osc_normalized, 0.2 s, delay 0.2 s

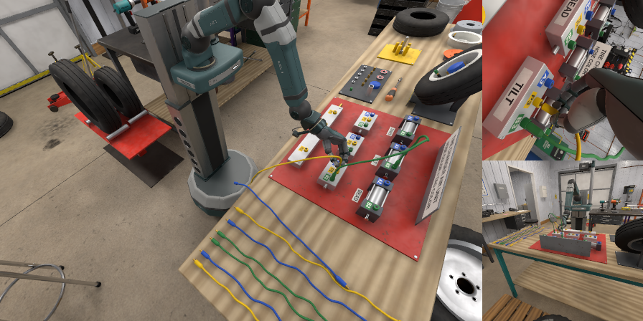R 737 -23 938, 65 -58 -48, 59 79 -16, 4, tips 15 34 124, 23 55 125, 7 50 126. Base. Camera 806 -578 1570, -45 44 -78, 77 63 -8

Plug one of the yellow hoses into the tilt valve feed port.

[-0.005, 0.001, -0.031, 0.000, 0.000, 0.000, 1.00, 0.000, 0.008, 0.000, 0.002, -0.007, 0.000, 0.000, 0.000, 0.000, 0.000, 0.000, 0.000]
